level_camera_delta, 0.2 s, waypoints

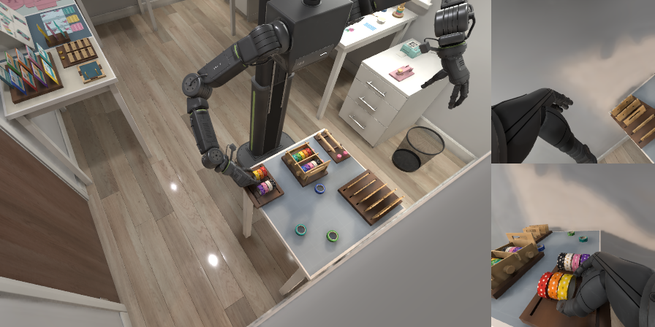R 50 947 541, 65 67 36, 49 0 -87, 26, tips 14 12 105, 12 63 106, 5 38 53, -9 36 47, -18 35 43. L 585 549 598, 0 100 0, -53 0 85, 81, tips 13 10 103, 18 -89 104, 3 -90 105, -11 -90 102, -24 -88 86. Base. Camera 986, 1 84 54, 100 -1 0

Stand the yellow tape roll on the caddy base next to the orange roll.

R500489500500500500502t500498500i500502500r500499500l501499500 L501500500500500500500 B500500500
